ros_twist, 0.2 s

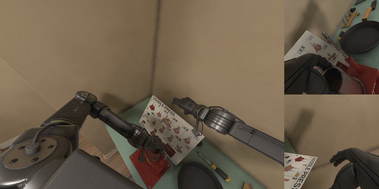R 503 -21 388, 52 14 -84, 33 88 35, 69, tips 13 -2 104, 20 80 105, 5 80 105, -8 34 55, -18 33 50. L 310 33 200, -1 0 -100, -54 84 1, 51, tips 13 -8 104, 20 -71 105, 5 -71 105, -8 -35 47, -18 -35 43. Base. Camera 129 34 800, 65 29 -70, 41 -91 0

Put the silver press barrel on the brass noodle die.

right_twist: {linear: {x: 0.000, y: 0.000, z: 0.000}, angular: {x: 0.00, y: 0.00, z: 0.00}}
right_gripper: {position: 0.069}
right_thumb: {thumb_x: 0.000, thumb_y: 0.000, thumb_z: 0.000}
right_index: {index_x: 0.000, index_y: 0.000, index_z: 0.000}
right_middle: {middle_x: 0.000, middle_y: 0.000, middle_z: 0.000}
right_ring: {ring_x: 0.000, ring_y: 0.000, ring_z: 0.000}
right_little: {little_x: 0.000, little_y: 0.000, little_z: 0.000}
left_twist: {linear: {x: 0.000, y: 0.000, z: 0.000}, angular: {x: 0.00, y: 0.00, z: 0.00}}
left_gripper: {position: 0.036}
left_thumb: {thumb_x: 0.000, thumb_y: 0.000, thumb_z: 0.000}
left_index: {index_x: 0.000, index_y: 0.000, index_z: 0.000}
left_middle: {middle_x: 0.000, middle_y: 0.000, middle_z: 0.000}
left_ring: {ring_x: 0.000, ring_y: 0.000, ring_z: 0.000}
left_little: {little_x: 0.000, little_y: 0.000, little_z: 0.000}
cmd_vel: {linear: {x: 0.000, y: 0.000}, angular: {z: 0.00}}
